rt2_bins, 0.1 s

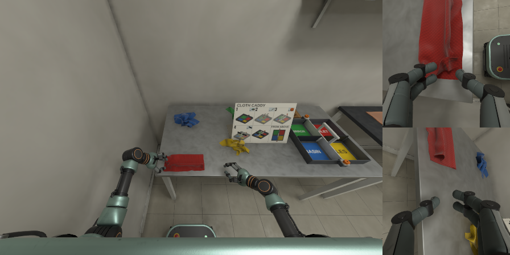R 446 -215 868, 63 52 -57, 70 -8 71, 22, tips 0 -20 145, 12 19 146, -12 19 146. L 485 168 864, 23 -47 -85, -96 0 -26, 32, tips 0 25 145, 12 -24 147, -12 -24 146. Base. Head 0 49. Camera 130 -1 1610, 66 0 -75, 0 -100 0

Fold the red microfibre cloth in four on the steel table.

0 133 139 130 132 140 134 211 128 128 128 128 128 128 128 128 128 128 128 128 128 128 128 191 128 128 128 128 128 128 128 128 128 128 128 128 128 128
